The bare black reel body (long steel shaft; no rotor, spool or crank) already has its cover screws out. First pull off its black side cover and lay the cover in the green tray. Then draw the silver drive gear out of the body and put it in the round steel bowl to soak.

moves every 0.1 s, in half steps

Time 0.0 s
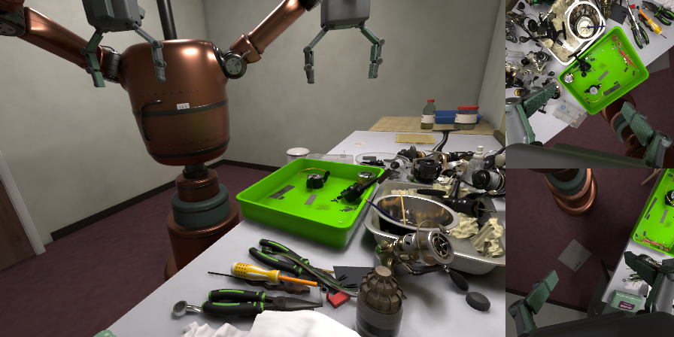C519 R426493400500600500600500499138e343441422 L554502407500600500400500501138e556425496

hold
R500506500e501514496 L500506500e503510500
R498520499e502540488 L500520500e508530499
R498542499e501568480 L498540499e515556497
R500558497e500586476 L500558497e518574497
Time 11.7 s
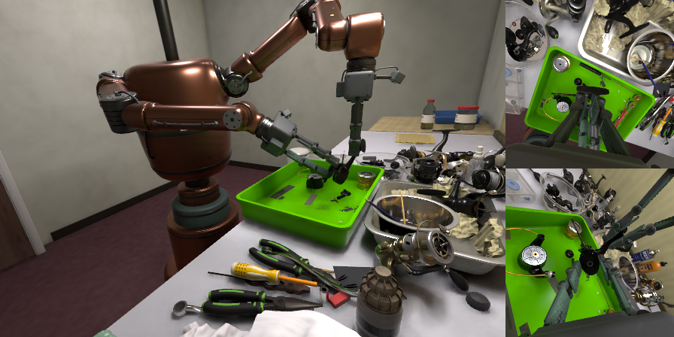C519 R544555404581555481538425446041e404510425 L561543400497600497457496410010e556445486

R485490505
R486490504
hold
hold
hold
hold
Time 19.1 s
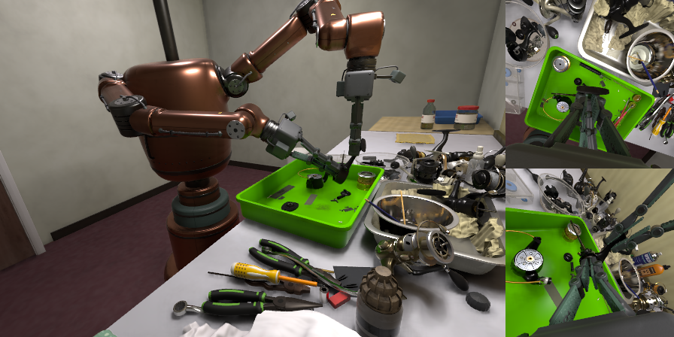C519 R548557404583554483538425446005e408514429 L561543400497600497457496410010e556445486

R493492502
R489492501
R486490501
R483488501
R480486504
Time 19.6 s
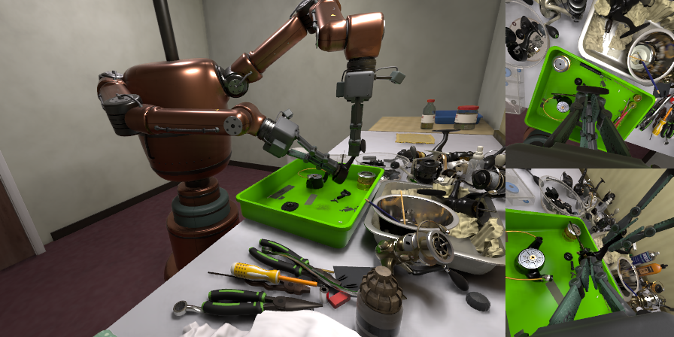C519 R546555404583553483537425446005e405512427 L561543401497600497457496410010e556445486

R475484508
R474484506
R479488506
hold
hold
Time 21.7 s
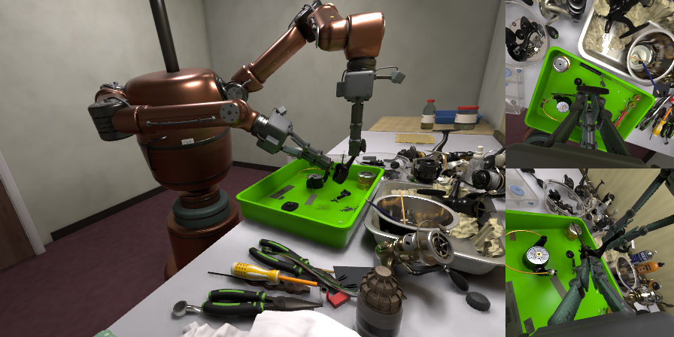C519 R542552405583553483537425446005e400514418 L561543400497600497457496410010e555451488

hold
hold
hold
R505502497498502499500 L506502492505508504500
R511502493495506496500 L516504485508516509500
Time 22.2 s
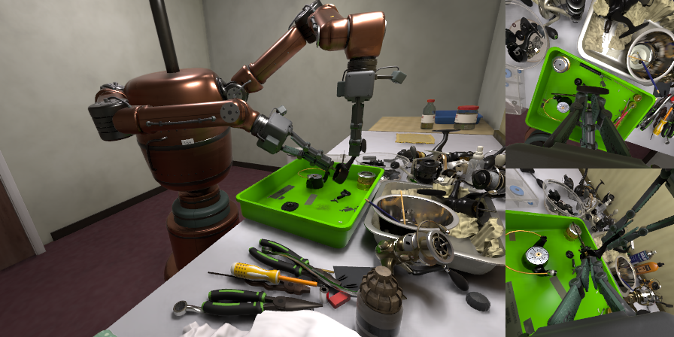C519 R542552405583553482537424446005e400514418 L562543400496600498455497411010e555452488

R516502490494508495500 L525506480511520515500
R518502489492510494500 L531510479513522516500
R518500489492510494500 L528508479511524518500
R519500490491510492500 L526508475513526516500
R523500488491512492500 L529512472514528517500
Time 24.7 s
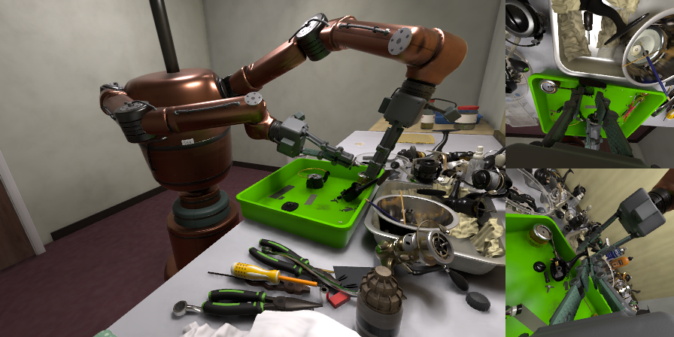C519 R554549398582534455512412455005e412518426 L571554392468594512437488423028e551469458

L488486495480464517500
L488490495480464517500
L487490497480464517500
L483488501483468514500
L479486506487474512500
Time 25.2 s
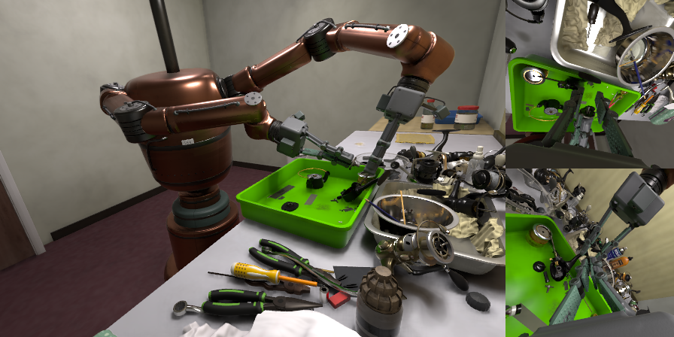C519 R554549398582534455512412455005e412518426 L569552391457590490460471413028e560469474

L474486509
L471488512496492505500
L478490510
hold
hold
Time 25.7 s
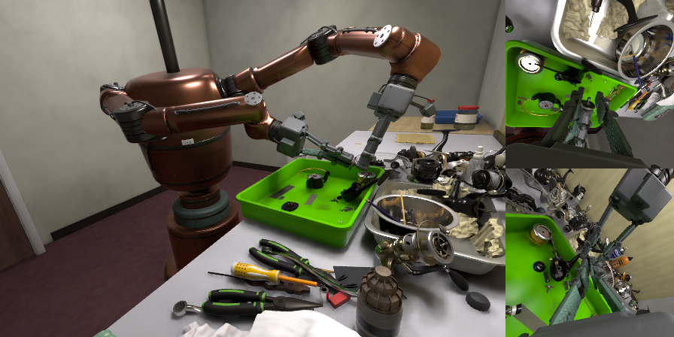C519 R554549398582534455512412455005e412518426 L565550393456588485466468412028e564472484

hold
hold
L499498502500500500472
hold
hold
hold
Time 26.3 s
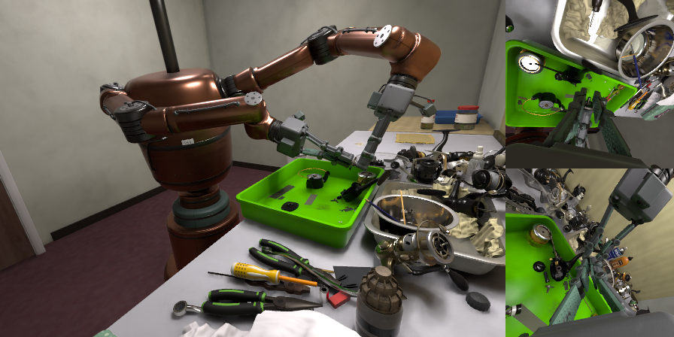C519 R554549398582534455512412455005e412518426 L565550393455588485466468412012e565472484

hold
hold
hold
hold
hold
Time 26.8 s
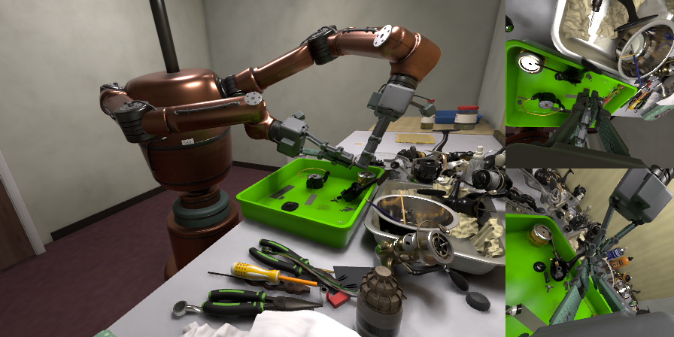C519 R554549398582534455512412455005e412518426 L565550393455588485466468412006e565472484

hold
hold
hold
R498498499500500500513
hold
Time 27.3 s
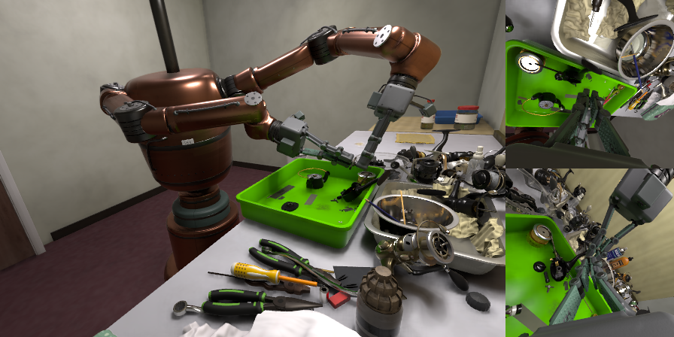C519 R554549398582534455512412455007e412518426 L565550393455588485466468412005e565472484

hold
hold
hold
hold
R496496505 L505500494498502499500
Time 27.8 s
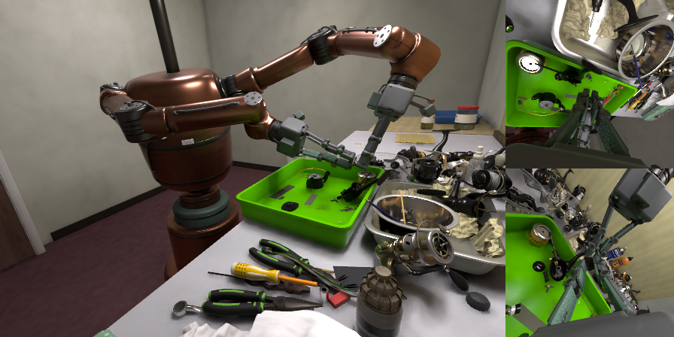C519 R554549398582534455512412455019e412518426 L565550393455588485466468412005e565472484

R487494510 L517502486497502495500
R476488513 L524498475493502486500
R466482518 L522488469490502475500
R455476525 L517478459485502466500
R447472528 L515474452481504460500
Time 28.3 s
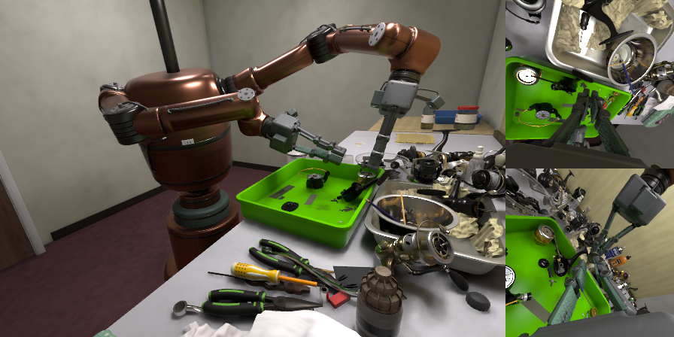C519 R549547400582534455512412455019e407518423 L569550388465592482461468414005e564471483

R444472531 L514474438478504458500
R448474527 L517480425478504458500
R461480522 L519484416478504458500
R476488513 L520488412478504458500
L521490410480504456500
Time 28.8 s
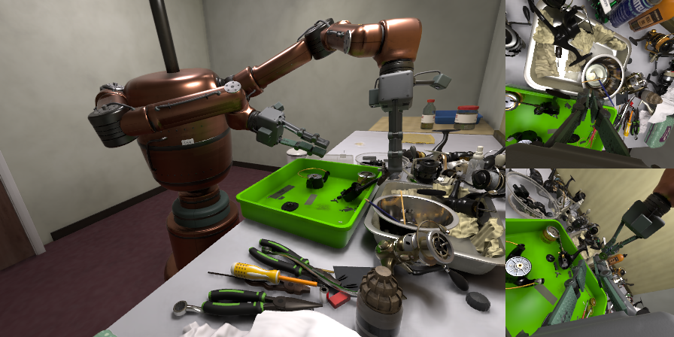C519 R540542406583534455512412455019e399518418 L573546371496595468447470420005e562467480

L521492410480504456500
L523496412478504455500
L520504415477504456500
L517528428478504458500e475494455
L514564444480504459500
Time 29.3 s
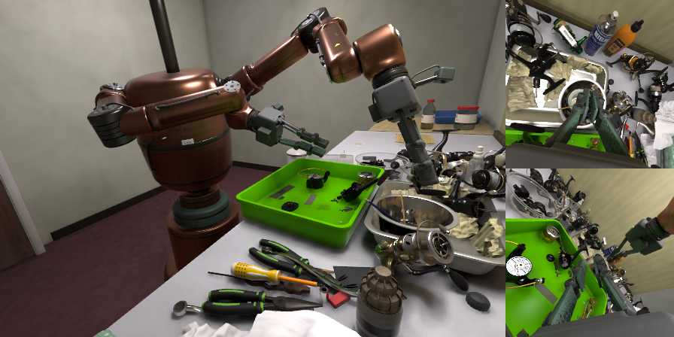C519 R539542406582534455512412455019e399518418 L578547354523586455437477426005e555462470

L509592465483504467500
L501602483487504478500
L497592495492504488500
L497576500
L500560503
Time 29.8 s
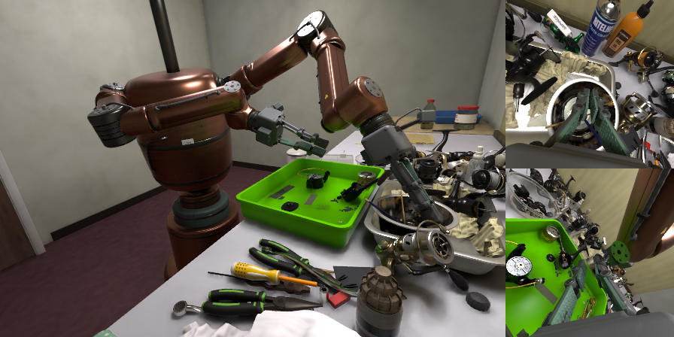C519 R539542406582534455512412455019e399518418 L578565350533579448433481428005e552466462

L500544503
L500528503
L500514503
hold
hold
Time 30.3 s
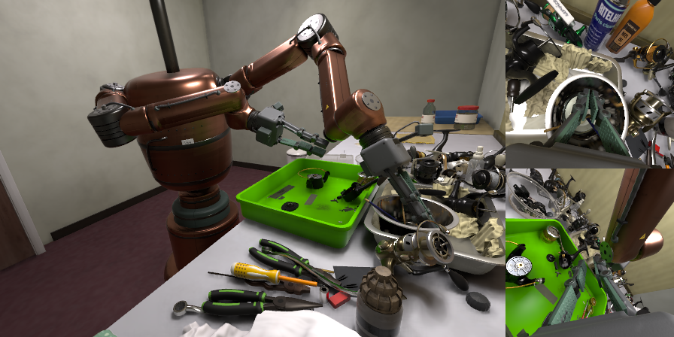C519 R540542406582534455512412455019e399518418 L578570350533579448433481428005e552469460

hold
L500498500500500500510
L500498500500500500507
hold
hold
hold
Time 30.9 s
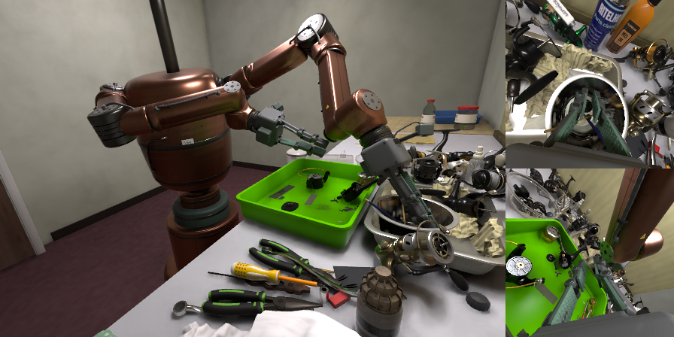C519 R539542406582534455512412455019e399518418 L578570350533579448433481428013e552469459

L499488502
L499474502
L499456502
L499442502
L499424502
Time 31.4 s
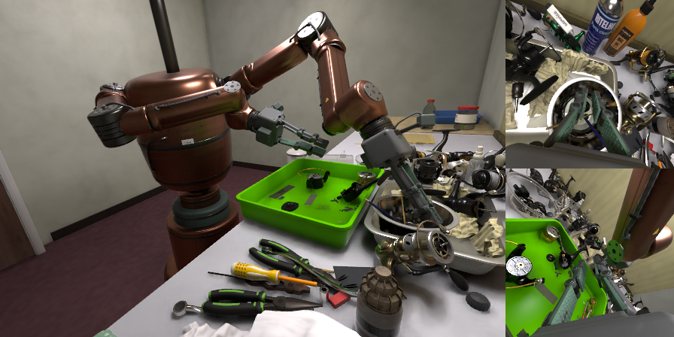C519 R539542406583534455512412455019e399518418 L578564350533579448433481429013e552467462

L497410503
L490398512
L482396527
L472406539
L469420545
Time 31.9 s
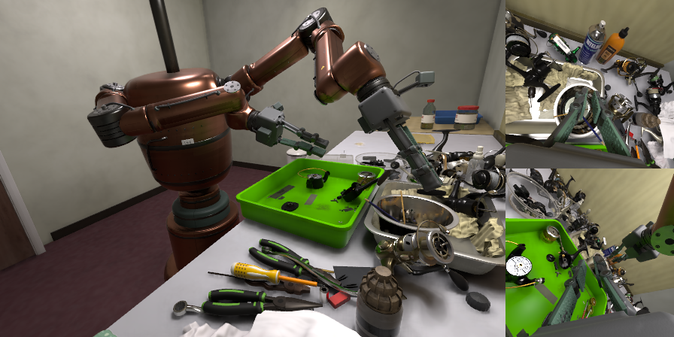C519 R539542406583534455512412455019e399518418 L576545353533579448433481429013e556462473

L469436545
L475452539
L484470525
L491484513
hold
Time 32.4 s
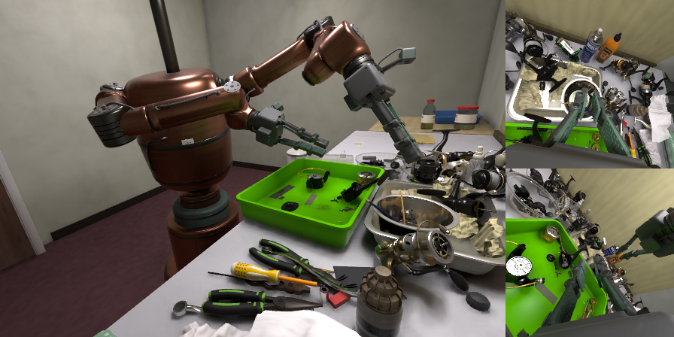C519 R539542406583534455512412455019e399518418 L571535360533579448433481429013e561466482

hold
hold
hold
hold
hold
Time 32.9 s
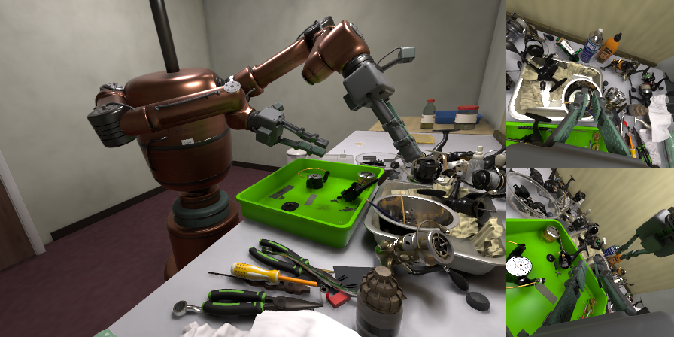C519 R539542406582534455512412455019e399518418 L571535361533579448433481428013e561466482

hold
hold
hold
hold
hold
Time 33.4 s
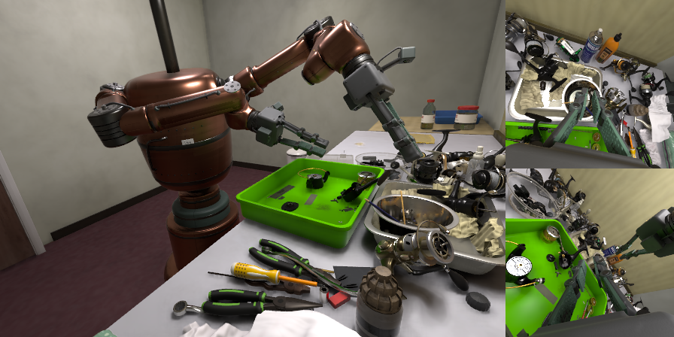C519 R539542406582534455512412455019e399518418 L571535361533579448433481428013e561466482

done
